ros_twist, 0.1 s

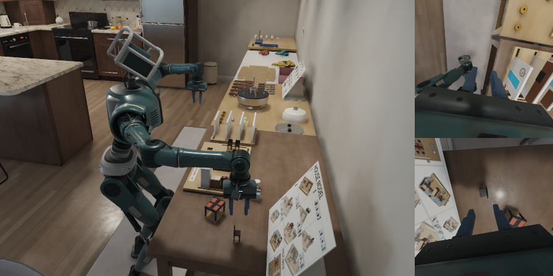R 470 -593 127, 3 1 -100, -100 8 -3, 41. L 350 361 188, 0 1 -100, 95 -32 -1, 30. Base. Camera 300 -1437 855, 6 89 -46, 100 -6 1

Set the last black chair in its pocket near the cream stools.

right_twist: {linear: {x: 0.001, y: -0.048, z: -0.027}, angular: {x: 0.06, y: 0.08, z: -0.12}}
right_gripper: {position: 0.041}
left_twist: {linear: {x: 0.000, y: 0.000, z: 0.000}, angular: {x: 0.00, y: 0.00, z: 0.00}}
left_gripper: {position: 0.030}
cmd_vel: {linear: {x: 0.000, y: 0.000}, angular: {z: 0.00}}
